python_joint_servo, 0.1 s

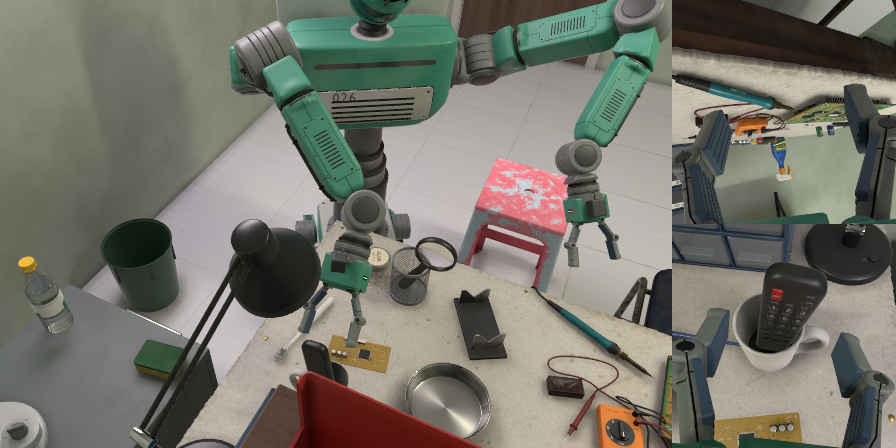R joints 128 -5 25 75 88 46 118, 744 -174 900, 73 -36 -58, -53 -83 -16, 76. L joints 143 49 17 122 44 40 -81, 558 409 817, 70 9 -71, -12 99 1, 82. Torso joints 143. Camera 1299 -233 1710, -71 9 -70, 11 99 1
right.servo_j([2.228, -0.088, 0.438, 1.312, 1.544, 0.808, 2.053])
right.gripper.move(0.076)
left.servo_j([2.502, 0.861, 0.291, 2.132, 0.770, 0.691, -1.422])
left.gripper.move(0.082)
torso.move(0.143)

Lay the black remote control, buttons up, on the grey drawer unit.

right.servo_j([2.174, -0.084, 0.423, 1.249, 1.530, 0.791, 2.034])
